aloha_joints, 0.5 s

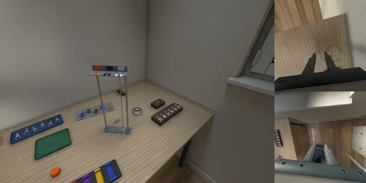R joints 155 47 -131 72 -56 114 -121, 516 -477 493, 0 0 -100, -68 -73 0, 37. L joints 51 116 -82 76 115 -68 101, 161 877 59, 0 -1 -100, 58 82 -1, 37. Torso joints 562. Base. Camera 136 35 563, 80 32 -50, 37 -93 0
[0.882, 2.027, -1.426, 1.329, 1.999, -1.195, 1.767, 0.29, 2.708, 0.828, -2.286, 1.257, -0.973, 1.991, -2.105, 0.29, 0.562, 0.000, 0.000, 0.000]

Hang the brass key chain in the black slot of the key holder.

[0.889, 2.015, -1.472, 1.333, 1.999, -1.142, 1.793, 0.29, 2.709, 0.828, -2.286, 1.258, -0.973, 1.991, -2.105, 0.29, 0.562, 0.000, 0.000, 0.000]
